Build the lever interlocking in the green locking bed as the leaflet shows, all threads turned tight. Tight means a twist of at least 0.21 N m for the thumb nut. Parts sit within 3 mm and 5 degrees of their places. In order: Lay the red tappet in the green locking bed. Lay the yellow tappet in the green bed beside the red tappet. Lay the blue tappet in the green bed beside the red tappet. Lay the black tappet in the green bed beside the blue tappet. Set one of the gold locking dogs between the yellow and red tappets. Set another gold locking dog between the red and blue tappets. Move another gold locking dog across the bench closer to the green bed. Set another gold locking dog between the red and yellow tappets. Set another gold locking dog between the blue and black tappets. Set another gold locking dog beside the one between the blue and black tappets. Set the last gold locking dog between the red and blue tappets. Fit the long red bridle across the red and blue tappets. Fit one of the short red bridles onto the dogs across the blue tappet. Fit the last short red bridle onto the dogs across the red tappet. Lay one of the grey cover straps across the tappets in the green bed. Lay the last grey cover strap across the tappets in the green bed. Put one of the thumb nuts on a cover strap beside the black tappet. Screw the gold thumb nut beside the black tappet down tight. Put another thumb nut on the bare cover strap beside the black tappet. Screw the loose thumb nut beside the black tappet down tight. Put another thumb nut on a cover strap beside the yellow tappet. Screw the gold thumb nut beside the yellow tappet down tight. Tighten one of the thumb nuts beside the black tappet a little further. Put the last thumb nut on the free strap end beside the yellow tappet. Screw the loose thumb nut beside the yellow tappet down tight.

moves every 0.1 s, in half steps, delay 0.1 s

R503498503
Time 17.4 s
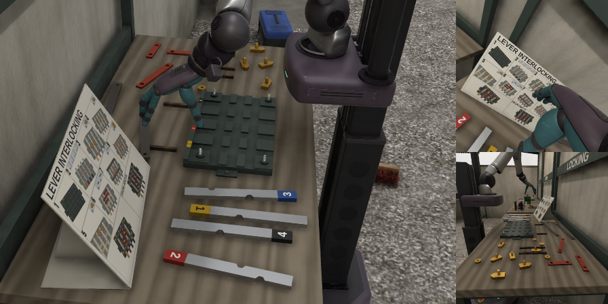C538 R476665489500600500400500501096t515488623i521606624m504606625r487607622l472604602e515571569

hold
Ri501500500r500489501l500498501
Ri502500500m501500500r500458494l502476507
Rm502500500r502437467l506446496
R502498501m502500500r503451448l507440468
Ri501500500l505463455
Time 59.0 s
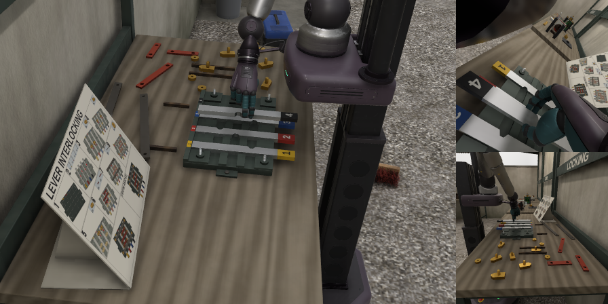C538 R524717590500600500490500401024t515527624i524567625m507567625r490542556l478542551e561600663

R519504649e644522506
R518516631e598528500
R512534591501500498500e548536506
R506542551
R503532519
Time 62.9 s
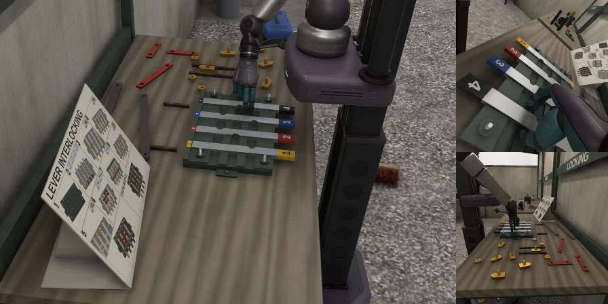C538 R526726615500600500489501401042t515520624i524576626m506577625r490540565l479539559e579609667

R430436510500510500500t500499500i500498500m500498500r500500501l500500501
R393454522500526500500m500500501
R374476537500544500500t499490502
R374490560499570502500
R389496577499592502500
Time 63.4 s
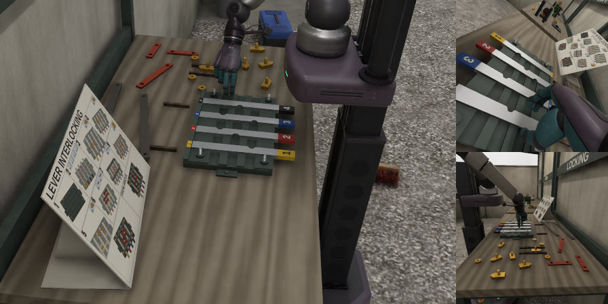C538 R506718621501600500468501405040t515520624i524574625m506574625r490540566l478539560e572606666

R411498591501606503500
R428498597501612503500
R442500599502614501500
R451500599502614501500
R457500597502614501500
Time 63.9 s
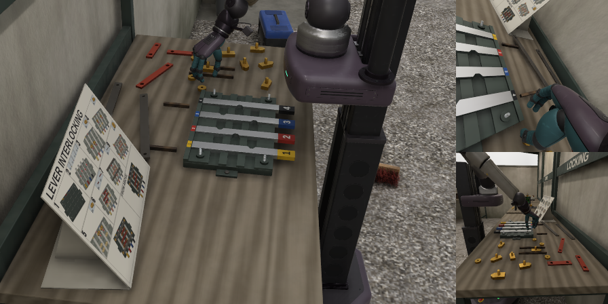C538 R490718640501600500411501455040t515519624i524574625m506574625r490540566l478539560e571600664

R465500596501614503500
R498498591502608501500
R540498582504596502500
R591498556504568500500
R629500530502538501500
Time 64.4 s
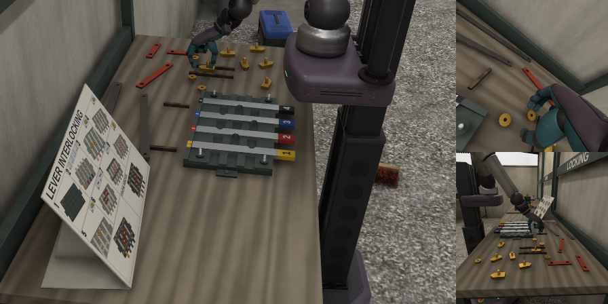C538 R491718657500600500403500525040t515519624i524574625m506574625r490540566l478539560e565591659

R653500512502518501500
R654498504500508500500
R632498498500506500500
R606498497
R587500497e581498471
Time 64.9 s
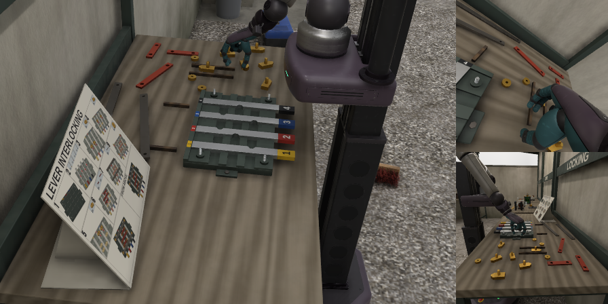C538 R520718659500600500406500533040t515519624i524574625m506574625r490540566l478539560e593591655

R579502500501502498500e544480471
R583504500501502498500e510466472
R588506500501504498500e493460473
R590508499e488464477
R573522498e479486497
